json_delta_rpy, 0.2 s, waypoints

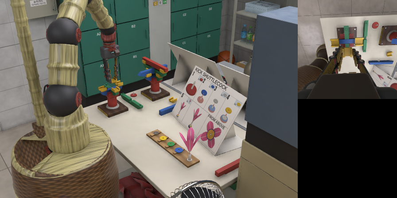R 415 514 213, 0 -1 -100, 99 13 0, 33. Base. Camera -177 -1082 983, 40 79 -47, 88 -47 -3

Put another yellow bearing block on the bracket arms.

{"arm": {"position": {"x": -5.7, "y": 44.7, "z": -8.4}, "rotation": {"roll": 0.5, "pitch": 0.0, "yaw": 0.0}, "grip": 0.19}, "base": {"forward": 0.2, "left": -0.1, "turn_left": 0.0}}
